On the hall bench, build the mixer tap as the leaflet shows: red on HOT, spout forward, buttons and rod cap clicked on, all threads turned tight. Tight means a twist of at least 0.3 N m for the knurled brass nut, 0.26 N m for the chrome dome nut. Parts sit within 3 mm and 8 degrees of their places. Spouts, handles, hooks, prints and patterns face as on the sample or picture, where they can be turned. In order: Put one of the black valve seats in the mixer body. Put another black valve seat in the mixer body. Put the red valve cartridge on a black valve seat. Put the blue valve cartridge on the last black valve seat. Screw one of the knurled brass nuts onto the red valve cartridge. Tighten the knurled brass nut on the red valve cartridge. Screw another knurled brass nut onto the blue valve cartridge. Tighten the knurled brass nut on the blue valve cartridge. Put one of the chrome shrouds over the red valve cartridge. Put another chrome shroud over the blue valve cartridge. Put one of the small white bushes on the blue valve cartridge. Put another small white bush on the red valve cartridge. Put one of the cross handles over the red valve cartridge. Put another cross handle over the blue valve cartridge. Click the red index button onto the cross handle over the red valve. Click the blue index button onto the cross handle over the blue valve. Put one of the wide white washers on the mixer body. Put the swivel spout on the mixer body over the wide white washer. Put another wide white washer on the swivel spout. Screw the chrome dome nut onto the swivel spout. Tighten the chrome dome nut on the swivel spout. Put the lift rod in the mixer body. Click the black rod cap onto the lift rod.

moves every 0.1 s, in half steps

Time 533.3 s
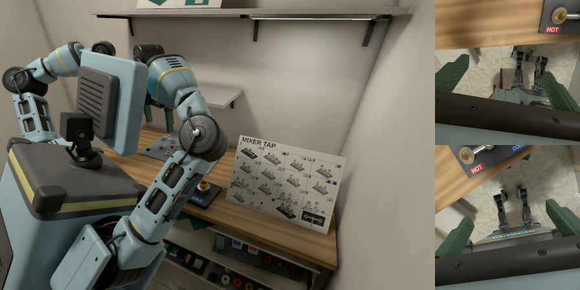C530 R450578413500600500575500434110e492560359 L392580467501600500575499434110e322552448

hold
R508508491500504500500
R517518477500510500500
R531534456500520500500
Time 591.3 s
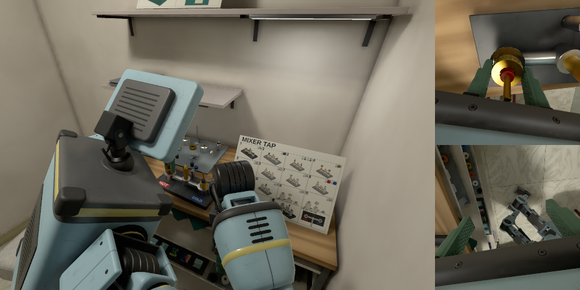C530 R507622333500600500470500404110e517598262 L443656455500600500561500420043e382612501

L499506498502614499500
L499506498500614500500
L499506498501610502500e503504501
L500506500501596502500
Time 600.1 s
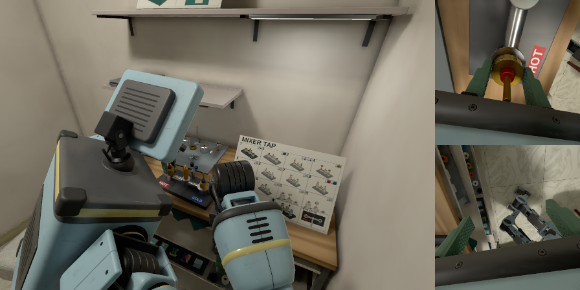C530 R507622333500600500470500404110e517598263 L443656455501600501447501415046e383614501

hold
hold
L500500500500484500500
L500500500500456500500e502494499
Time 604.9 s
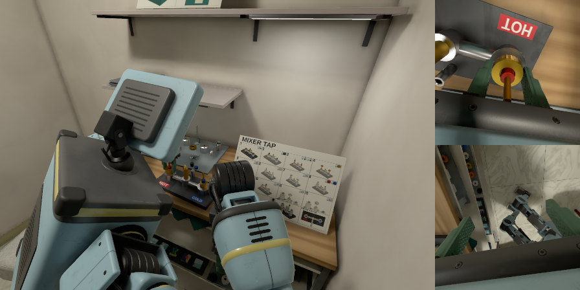C530 R507622333500600500470500404110e517597262 L443656455500600500415500553043e381607501

L500500500500606500500
L500500500500606500500e502500499
L502500499500606500500
L502500499500606500500
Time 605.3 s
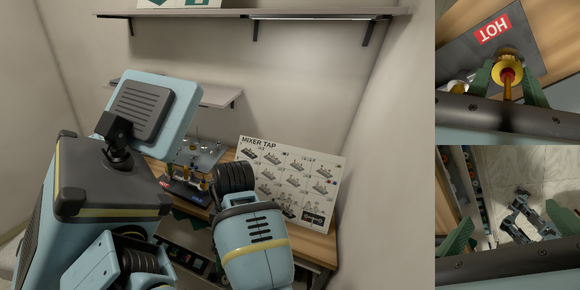C530 R506622333500600500470500404110e517597262 L443656455500600500468500595043e381608501

L502500499500606500500
L502500499502606499500e504504499
L502500499502606499500
L502500499502606499500
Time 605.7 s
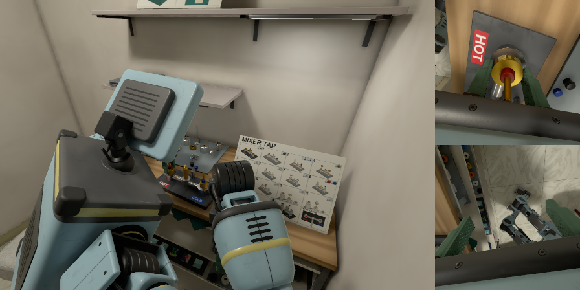C530 R507622333500600500470500404110e517597262 L443656455500600500552500585043e381610501

L502500499502608499500e502502499
L502500499502608499500
L502500499502606499500
L502500499502606499500e503502501
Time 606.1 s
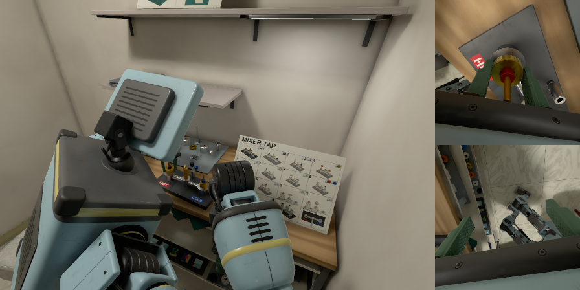C530 R507622333500600500470500404110e517597262 L443657455499600500597500523043e382611501

L501500497502606499500
L501500497502606499500
L501500497502598499500
L499500498500582500500e498500501
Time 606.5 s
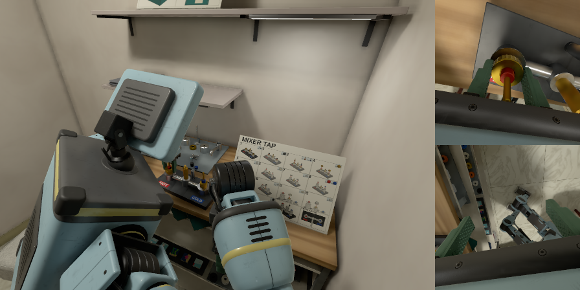C530 R507622333500600500470500404110e517597262 L443657455500600501587501451043e383612501

L499500498500556500500
L499500498500526500500
hold
hold
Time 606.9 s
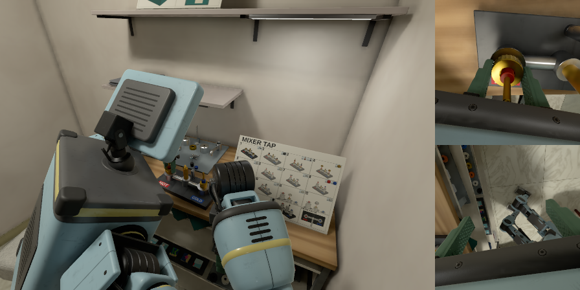C530 R507622333500600500470500404110e517597262 L443657455500600501577501436043e382612501

L499500498500520500500
L499500498500544500500
L499500498500566500500
L499500498500578500500
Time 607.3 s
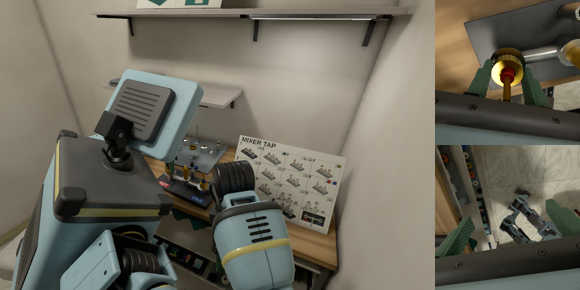C530 R507622333500600500470500404110e517597262 L443657455500600501550501413043e383613501

L499500498500572500500e500498500
L499500498500556500500
L499500498500536500500
L500500500
